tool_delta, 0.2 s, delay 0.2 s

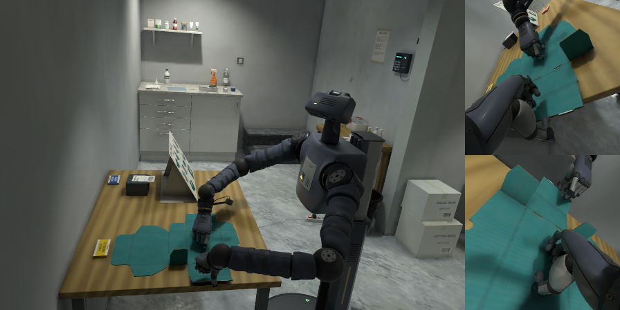R -49 862 1263, -1 100 -1, -1 -1 -100, 27, tips 16 17 106, 16 76 107, 6 43 75, -10 40 66, -21 39 60. L -15 828 1022, -4 99 11, 34 12 -93, 28, tips 16 -16 107, 16 -76 107, 6 -43 75, -10 -40 66, -21 -39 60. Base. Camera 861, 3 34 94, 100 -8 0

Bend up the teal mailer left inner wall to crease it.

R500500513500501500501t500500500i500500501m500500500r499500500l500500500 L503475483500501500497t501497499i500500500m500500501r500500500l500499500 B500500500
